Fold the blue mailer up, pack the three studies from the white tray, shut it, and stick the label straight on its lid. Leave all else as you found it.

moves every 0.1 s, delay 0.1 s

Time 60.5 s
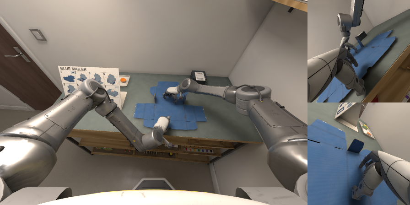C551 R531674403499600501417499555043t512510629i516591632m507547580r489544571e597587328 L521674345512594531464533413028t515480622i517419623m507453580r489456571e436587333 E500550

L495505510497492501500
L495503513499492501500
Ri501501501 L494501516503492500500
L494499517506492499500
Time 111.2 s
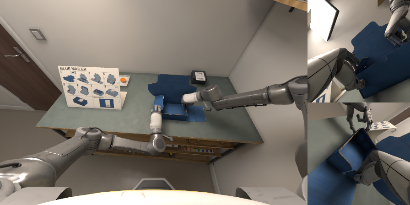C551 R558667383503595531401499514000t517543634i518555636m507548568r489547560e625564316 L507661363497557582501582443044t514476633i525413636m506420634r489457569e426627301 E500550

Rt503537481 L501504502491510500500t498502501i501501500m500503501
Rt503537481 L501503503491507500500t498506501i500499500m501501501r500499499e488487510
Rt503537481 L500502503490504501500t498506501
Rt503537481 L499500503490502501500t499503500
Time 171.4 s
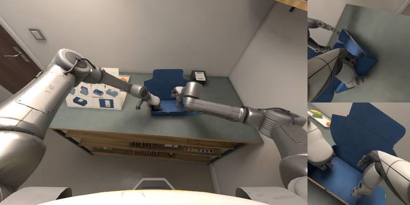C551 R536653383491600499488499599070t511506634i524592636m506592635r489593631e618598307 L498672383483592535402482502020t515468634i525431635m507433635r489455566e428561337 E500550

R495504501t500499499
Lr500500502
R500499499500500500500
R500499499
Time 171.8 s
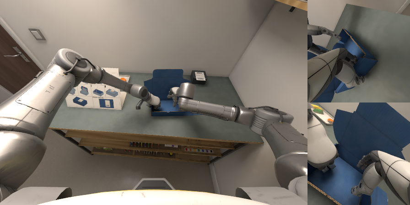C551 R533656385495600500487499599067t512509634i524592636m506592635r489593631e614600309 L498672383483592535402482502021t515468634i526431635m507433635r489456568e428561337 E500550

R500500499 Lr500500501
R500511499500499500500
R500523500 Li500499500
R501531500500498500500
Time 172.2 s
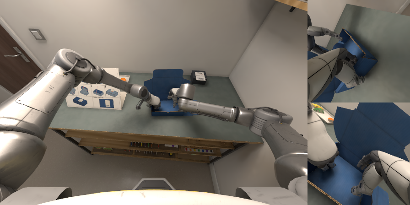C551 R534660385495600500486500599066t512510634i524592636m506593635r489593631e613600309 L499672383483592535402482502021t515468634i526431635m507433635r489456570e428561337 E500550

R501531501 Lt500501500
R501526500500499500500
R499518499501499500500
R500514498 Lm500497500r500500501
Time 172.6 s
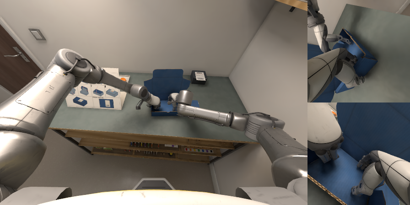C551 R534672386495600499484500599066t512510634i524592636m506593635r489593631e611606306 L498672383483592535402482502022t515469634i525430635m507433635r489456570e428561337 E500550

R500511498 Lt500499500i500499501
R500510498 L499497499
L498494500
L498492501i500502500
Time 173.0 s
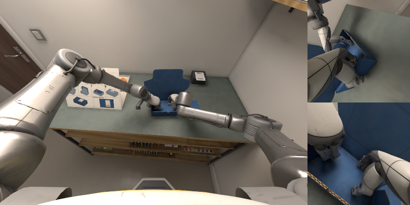C551 R534674387495600500484499599066t512509633i524592636m506592634r489593631e610608307 L498671383483592535402482502024t515469634i526428636m507430635r489456571e428561338 E500550

L498491501
Rt500501501m500501502 L499493500i500504499
hold
Rt500502501m500502502 Li500504499
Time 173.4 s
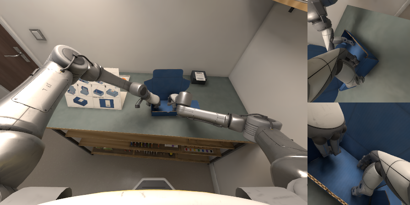C551 R534674387495600500484499599067t512509634i524592636m506591634r489593631e610608307 L498668383483592535402482502023t515468634i526428636m507430635r489456571e427558338 E500550

Li500504499
Lt500499500i500503499m500501500
Rm501503502 L498500499500501494500t501496500i499502499m500504500
L496500499500501487500
Rt500502500 L493500500500500483500t501496500i499500500m500504500
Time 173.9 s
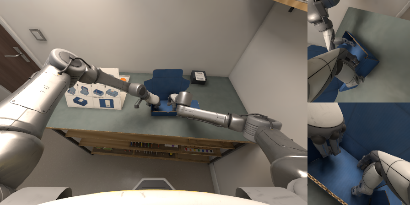C551 R533673387495600500484499599066t512509634i524592636m506591635r489593631e609608307 L498669383489593535401487502020t516467634i526429635m507432635r489456571e424560338 E500550

Rt500502500m500503502 L493500500501500482500t500500499m499500500
L494500501501500488500t501489497i500506499m499506498r500500499
Rt500503500m500504502 Lt502477491i499512496m499512494r500500497
L500500501t503469486i498517494m499518491
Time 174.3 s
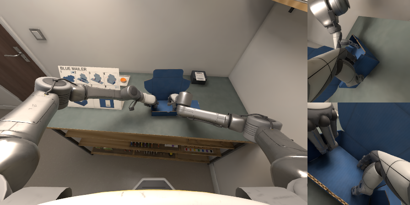C551 R534673387495600501484499599066t512509634i524592636m506591635r489593631e610608307 L497669383507593535400507502013t517461633i525430635m506432636r489456570e407580328 E500550

Lt502474488r500500497
Lt502475488m500513494r500500497
Rm501505503 Lt502476489r500500497
Rt501504501 Lt502475488r500499497
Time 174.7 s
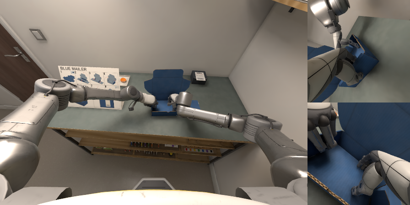C551 R534673387495600501484498599067t512509634i524592636m506591635r489593631e610608307 L497669383507593535400507502004t518456631i525436633m507437634r489456566e406581327 E500550

Lt502475488i498511497m498514494r500499497
Rm501506502 Lt501476489m498513494r500499497
Rt501504500 L501501500t501478490i499509497m499512494r500499497
L501504500t501479491m500511495
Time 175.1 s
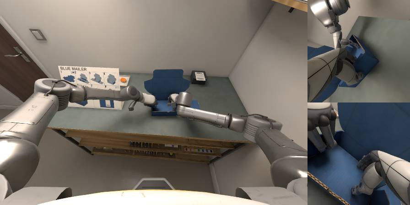C551 R534673387495600501484498599066t512509634i524592636m506591636r489593631e610608307 L497669383507593536400507502004t518456632i524436634m506437634r489455563e406581327 E500550

Rm501506502 L501507500t500480491i499508497r500499498
Rm501506501 L501509500t500481492i499507498m499510496r500499499
L500512500t500482492
L500514500t501482492i499508497
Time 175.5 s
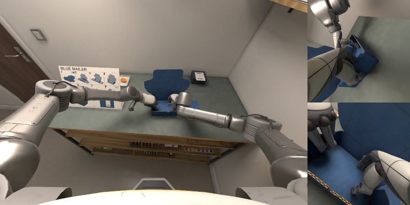C551 R534674388495600501484498599066t512510634i524592636m507593636r489593631e610609308 L497669384508593536400507502004t518456632i525436634m506437634r489454560e407583327 E500550

Rm500505501 L500516500t501482493i499508497
L500516500t501483493
Rt500502500 L500516499t501482493i499507498m500509496
Lt501482493
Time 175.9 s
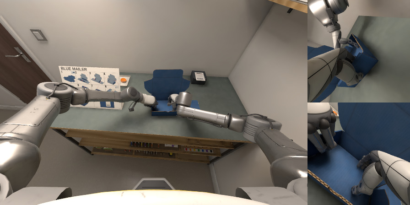C551 R534674388495600501484498599065t512511634i524592636m507593635r489593631e610609308 L497671385508593537400508502004t518457632i525437634m506438634r489453560e407585327 E500550

Rt500501500 Lt501482493
Lt501482493
Rt500501500 Lt501485494i499505498m500507497
Rm500504502 Lt500488496i500503499m500506498
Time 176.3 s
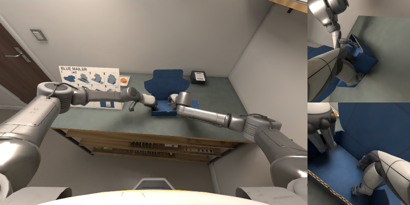C551 R534674388495600501484498599066t512510634i524592636m506593635r489593631e610608308 L497671385508593537400508502004t517457632i525437634m507438634r489453559e407585327 E500550

Lt500491497i500502499m500504498
Rt500501500 Lt500493498i500501500m500503499
L499515499t500494498
Lt500495499i500500501m500502500
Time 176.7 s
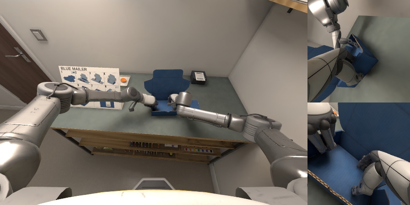C551 R534674388495600501483498599066t512510634i524592636m506592635r489593631e610609308 L497671385508593537400508502005t517458632i525437634m507438633r489453559e407585327 E500550

Lt500495499
Rt500501501 Lt500496499
Lt500495499
Lt500494498i500500499
Rm501504501 L498515499t501484494i499505497m499507497r500501503
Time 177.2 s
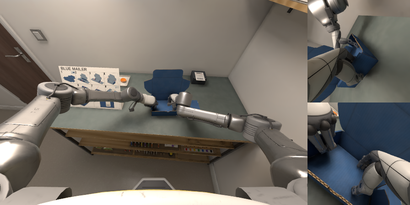C551 R534674388495600501483498599066t512510634i524592636m506592635r489593631e609609308 L497671385508593537400507502007t517460633i525437635m507438634r489453559e407585327 E500550

L498516499t503473488i498511495m499512494
Lt503471487i498511496m499513494r500500502
Rt500499500 Lt503471487
Lt503471487i499511496
Lt503471487
Lt503473487i499510496
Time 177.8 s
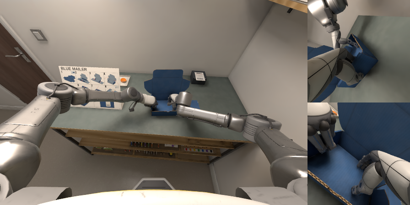C551 R534674388495600501484499599066t512510634i524592636m507593635r489593631e609608309 L497671385508592537400507502004t517458633i525438634m507439634r489453559e407585327 E500550

Rt500499500 Lt502481492i499506498m499508496r500500501
Lt501487495i499503499m499505498
Lt500491497i499501500m500503499
Lt500494498i500499500m500502499
Rt500499500 Lt500495498m500501499
Lt500496499i500499500
Lt500498500i500498501m500501500r500501502
R500500499e503496502 Lt500498500m500500501r500501503
R500488499t500499500 Lt500498500r500501504
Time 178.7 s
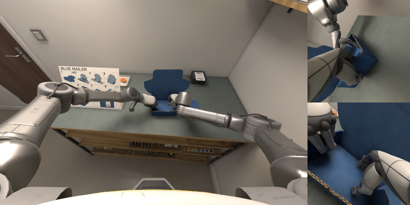C551 R534674388495600501484498599066t512510634i524592636m507592635r489593631e609609308 L497671385508593537400507502007t517460633i525436634m507438634r489453558e407585327 E500550

R500479500495500500500m500502501 Lr500501505
R500477500490500499500m499498499 L497516498
R499479500486500498500m499497499 Lt500498499r500501506
R498481500485500498500t500501500m500497499 Lt500497499m500501499
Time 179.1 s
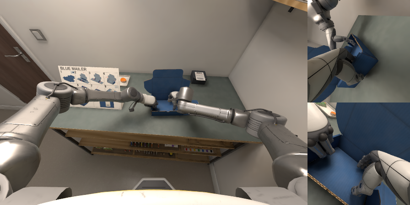C551 R534667386496600494484506599069t512509634i524592636m507596636r489593631e611602311 L497671384508592538400508502009t517461634i525435635m507437635r489454558e406584327 E500550

R498483499485500498500
R498484496485499497500m500499500 Lr500501506
R495489486486499498500e493482514
R492495476488500498500
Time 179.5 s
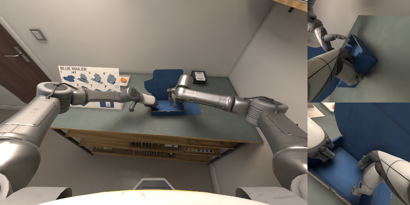C551 R534659384499596472484527595066t512510634i524592636m507593635r489593631e608593319 L497671384508592538400508502009t517461633i525435635m507437635r489454559e406584326 E500550

R491502472490500498500
R490507473492500498500 Lt500498500m500502500
R493515485494500499500
R497521498
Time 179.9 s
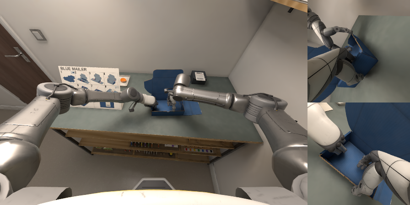C551 R531659373502591459485541590066t512510634i524592636m506592635r489593631e607592320 L497671385508592538400508502009t517461634i525435635m507437635r489454559e406585326 E500550

R499521505 Li500501500
R500517505 Lt500497499
R500513504 Lt500497499
R501512503 Lt500497499
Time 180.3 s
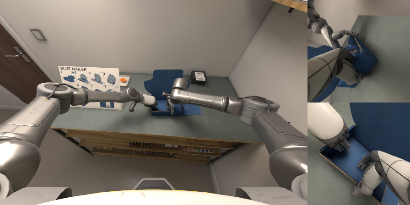C551 R530667373502590456485544589066t512510634i524592636m506592635r489593631e604596320 L497671384508592538400508502008t517460634i525436635m507437635r489454559e406585326 E500550

R501508502
hold
Ri501503500
hold
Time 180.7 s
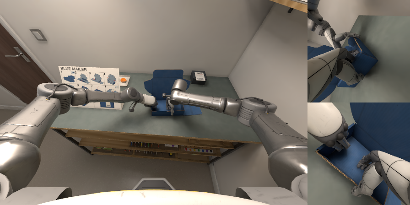C551 R530670374502590457485543589066t512508634i524590635m506591635r489593631e603597320 L497671385508592538400508502008t517460634i525436635m507437635r489454560e407585326 E500550

R500504500i501504500m500503500 Lt500496499i500501500m500503499r500501506
Rt500502500 Lt501487495i500506498m500507496
Ri501505500m500504500 Lt503475490i499511496m499513494r500501504
Rt500502501i501506500 Lt504469485i498514494m499516492r500500502
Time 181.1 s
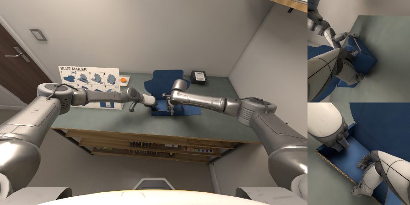C551 R530670374502590457485543589065t512509634i525589635m506590635r489593631e603597320 L497671385508592538400508502006t517459633i525437635m507437635r489455561e406585326 E500550

Rm500504501 Lt503469485r500499501
Rt500502500i501507500m500505501 Lt504469485i497513495m499516492
Ri501508500 Lt504469485r500500501
Lt503472487i498512495m498514493r500500501
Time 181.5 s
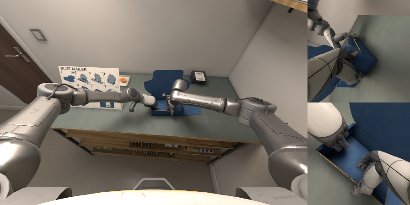C551 R530670374502590457485543589064t512509634i525589635m506591635r489593631e603597320 L497671385508592538400508502004t517458633i525438634m508439635r489453560e407585326 E500550

Ri501509500m500505501 L499513498t501487495i500505498m498506497
L498510498t500500499i501500500m499500500r500500501
Ri501510500m500506501 L498508498t500501500i500499500m500499500
Rt500500501 L498506498i500499500
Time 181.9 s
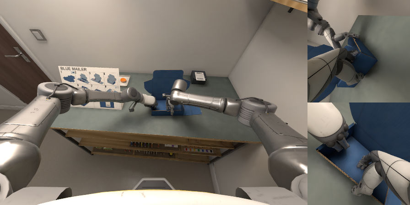C551 R530670374502590457485543589063t512511634i525589635m506591635r489593631e603597320 L497671384508593537400507502006t517460633i525437634m508438635r489453559e407585326 E500550

Rt500499500i501511500 L498503498t500501500i500499500m500499500
Rm500507502 L499500498i500498500m500498500
Ri501512500 L499494498t499506500i500494500m500493500r500501502
Rt500501500i501513500 L499488498t498510500i500489500m499489499r500501504
